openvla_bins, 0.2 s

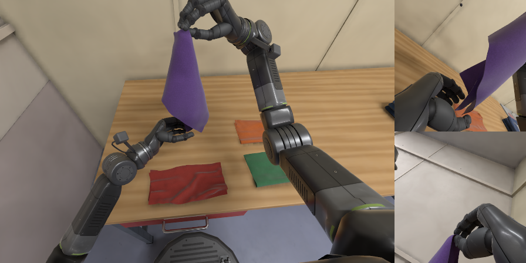R -19 -212 353, -87 48 -13, -18 -54 -82, 0, tips 15 46 122, 20 58 125, 4 56 125, -12 52 121, -28 54 109. L -28 -9 524, 98 -8 17, 17 76 -63, 30, tips 15 -24 125, 21 -69 125, 4 -70 125, -12 -70 122, -28 -72 110. Base. Head -6 49. Camera 1388, 0 -63 -77

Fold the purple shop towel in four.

128 128 128 128 128 128 0 128 128 128 128 128 128 128 128 128 128 128 128 128 128 128 129 128 128 128 128 128 82 128 128 128 128 128 128 128 128 128 128 128 128 128 128 128 128 128 128 128 128
